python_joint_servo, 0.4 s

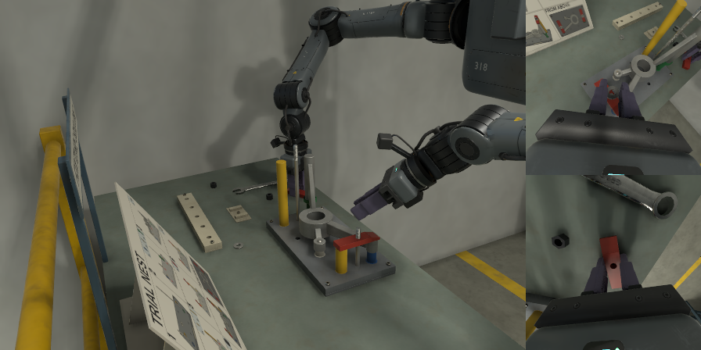R joints 90 63 -123 103 -57 -7 10, 409 -389 13, 0 0 -100, -88 -48 0, 25. L joints 75 45 -99 125 -29 -38 -82, 466 21 161, 53 -52 -67, -70 -71 0, 23. Torso joints 489. Camera 919 677 587, -32 -86 -40, -92 38 -6
right.servo_j([1.572, 1.092, -2.150, 1.795, -1.001, -0.122, 0.168])
right.gripper.move(0.025)
left.servo_j([1.318, 0.786, -1.721, 2.179, -0.500, -0.664, -1.434])
left.gripper.move(0.023)
torso.move(0.489)

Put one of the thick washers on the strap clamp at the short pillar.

right.servo_j([1.626, 1.085, -2.083, 1.754, -1.106, -0.058, 0.336])
right.gripper.move(0.000)
left.servo_j([1.317, 0.786, -1.721, 2.178, -0.499, -0.664, -1.435])
left.gripper.move(0.000)
